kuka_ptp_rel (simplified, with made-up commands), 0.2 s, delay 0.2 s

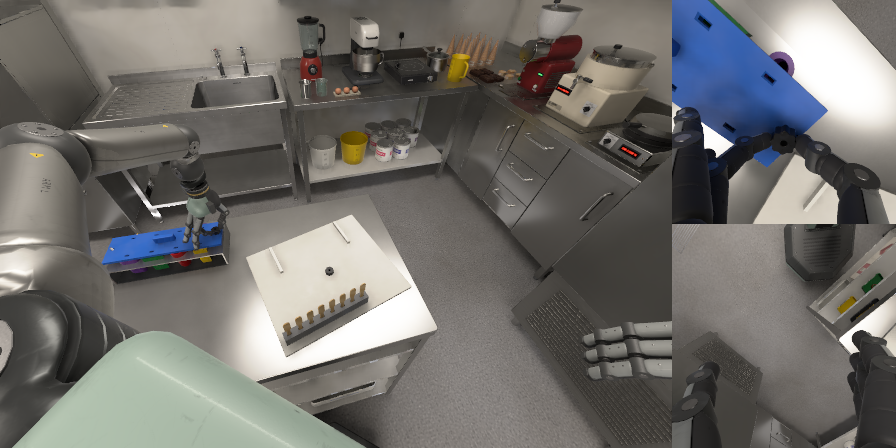R joints -17 129 29 136 -65 30 68, 378 -304 367, 0 0 -100, 0 100 0, 126, tips 0 -75 145, 23 74 147, 0 74 147, -23 74 147. L joints 95 66 -125 63 -65 15 -106, 475 630 111, -4 1 -100, 96 -26 -4, 20, tips 0 19 144, 23 -87 142, 0 -18 146, -23 -78 145. Torso joints 925. Base. Head 25 47. Camera 126 35 751, 61 29 -74, 43 -90 0

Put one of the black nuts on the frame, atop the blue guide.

L: PTP_REL {A1 1.96, A2 0.10, A3 -3.04, A4 1.30, A5 1.70, A6 0.20, A7 -20.89}
L: GRIP(5.8)
